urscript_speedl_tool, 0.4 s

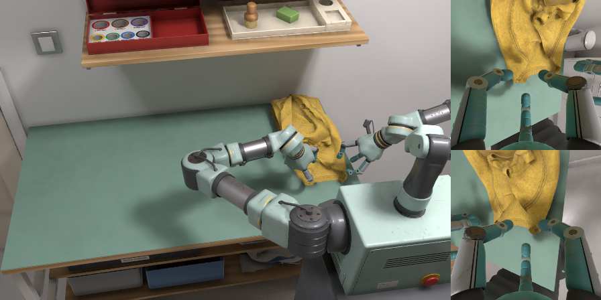R 429 1131 1096, -47 85 21, 78 52 -35, 50, tips 0 -33 147, 28 16 146, -29 17 147. L 285 1134 1070, 39 86 34, 65 -52 56, 50, tips 0 33 147, 29 -16 146, -29 -17 147. Base. Camera 1993, 1 70 71, 100 -1 0

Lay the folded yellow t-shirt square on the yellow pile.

speedl(in_tool([0.012, 0.004, 0.011, -0.03, 0.03, 0.08]), a=5) # right
rq_move(155) # right
set_thumb([0.000, -0.007, 0.000]) # right
set_index([0.007, 0.005, 0.000]) # right
set_middle([-0.007, 0.002, 0.000]) # right
speedl(in_tool([0.011, -0.002, 0.012, 0.02, 0.03, -0.08]), a=5) # left
rq_move(156) # left
set_thumb([0.000, 0.007, 0.000]) # left
set_index([0.006, -0.005, 0.000]) # left
set_middle([-0.005, -0.002, 0.000]) # left
set_base([0.000, 0.000, 0.000])
